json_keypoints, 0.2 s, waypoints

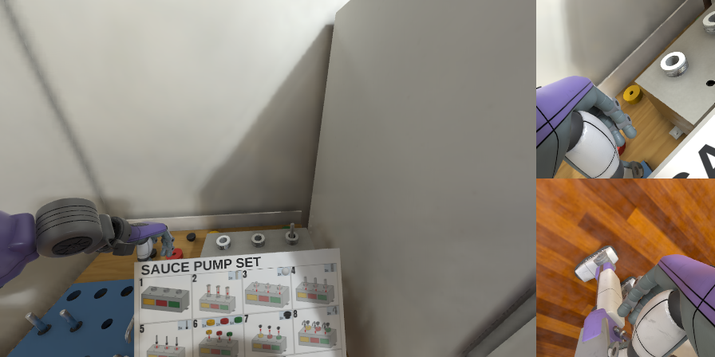R -28 -214 491, 75 43 -50, -60 12 -79, 30, tips 15 25 124, 21 69 125, 4 69 126, -12 70 122. L 430 350 965, 0 0 -100, -100 -2 0, 26, tips 15 -26 125, 24 -68 126, 6 -67 126, -10 -40 66. Base. Camera 173 18 1354, 88 17 -45, 20 -98 0
{"right": {"points": [-118.0, -266.1, 551.3, -13.5, -216.9, 510.3, -43.4, -211.0, 471.2], "thumb": [14.8, 24.8, 124.3], "index": [21.0, 69.2, 125.1], "middle": [4.0, 69.4, 125.8], "ring": [-12.5, 70.0, 121.7]}, "left": {"points": [430.2, 349.8, 1085.3, 407.2, 349.3, 965.3, 453.2, 350.1, 965.3], "thumb": [14.9, -26.4, 124.7], "index": [23.8, -67.7, 125.7], "middle": [6.3, -67.1, 125.5], "ring": [-9.9, -39.9, 65.6]}, "base": [0.0, 0.0, 0.000]}

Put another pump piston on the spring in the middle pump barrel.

{"right": {"points": [-118.0, -266.1, 551.3, -13.5, -216.9, 510.3, -43.5, -211.0, 471.2], "thumb": [14.6, 24.5, 124.3], "index": [21.0, 69.1, 124.8], "ring": [-12.5, 70.3, 121.8]}, "left": {"points": [402.2, 399.2, 1078.3, 378.9, 398.8, 958.3, 425.0, 399.6, 958.2], "thumb": [15.1, -26.5, 124.7], "index": [23.8, -68.3, 124.8], "middle": [6.5, -67.0, 125.7], "ring": [-9.9, -40.2, 65.4]}, "base": [-0.2, 0.2, 0.000]}
